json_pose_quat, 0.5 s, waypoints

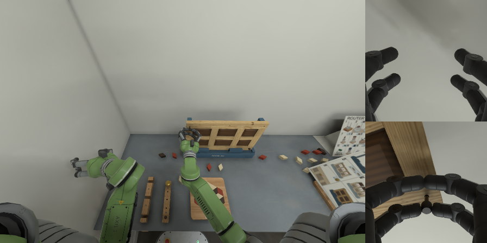R 582 -36 289, 100 -1 -1, 2 97 26, 0, tips 18 -8 130, 18 5 131, -18 14 130, -18 -13 130. L 358 365 370, 39 83 -40, -70 55 45, 66, tips 19 41 146, 18 -41 147, -18 -41 146, -18 41 146. Base. Head 0 45. Camera 112 0 830, 71 0 -71, 0 -100 0
{"right": {"position": [0.582, -0.036, 0.289], "rotation": [0.700, 0.097, 0.703, 0.086], "gripper": 0.000, "thumb": [0.018, -0.008, 0.130], "index": [0.018, 0.005, 0.131], "middle": [-0.018, 0.014, 0.130], "ring": [-0.018, -0.013, 0.130]}, "left": {"position": [0.358, 0.365, 0.370], "rotation": [0.372, -0.253, 0.798, 0.401], "gripper": 0.066, "thumb": [0.019, 0.041, 0.146], "index": [0.018, -0.041, 0.147], "middle": [-0.018, -0.041, 0.146], "ring": [-0.018, 0.041, 0.146]}, "base": [0.000, 0.000, 0.000], "head": [-0.001, 0.785]}

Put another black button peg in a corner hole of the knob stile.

{"right": {"position": [0.586, -0.036, 0.290], "thumb": [0.018, -0.006, 0.130], "index": [0.018, 0.003, 0.129], "middle": [-0.018, 0.012, 0.129], "ring": [-0.018, -0.011, 0.129]}}
